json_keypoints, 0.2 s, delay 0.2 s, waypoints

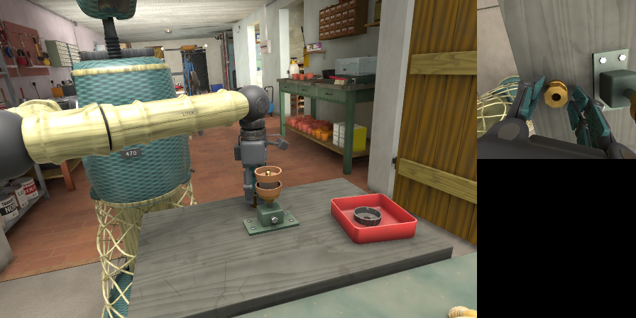R 481 312 36, 0 0 -100, 88 -48 0, 54. Camera 1110 90 362, -91 26 -33, 30 95 -8
{"arm": {"points": [480.5, 312.6, 156.0, 448.1, 330.1, 35.9, 513.4, 294.4, 36.1]}}

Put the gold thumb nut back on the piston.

{"arm": {"points": [480.2, 312.6, 156.3, 471.5, 317.0, 36.3, 489.3, 307.3, 36.3]}}
